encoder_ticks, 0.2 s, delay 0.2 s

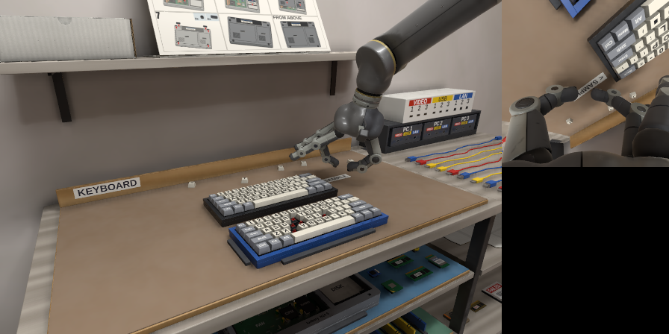R joints 83 45 54 104 -57 45 -47, 529 -391 64, 27 -7 -96, 87 45 22, 20, tips 0 -24 158, 30 124 157, 0 19 160, -30 121 160. Torso joints 687. Base. Camera 203 349 352, 61 -71 -35, -76 -65 -2
2997,2557,2661,3229,1394,2560,1515,20,0,-24,158,30,124,157,0,19,160,-30,121,160,687,0,0,2048

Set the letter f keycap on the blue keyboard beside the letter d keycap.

3031,2704,2687,3054,1326,2597,1102,15,0,-22,157,30,120,161,0,16,159,-30,122,159,688,0,0,2048
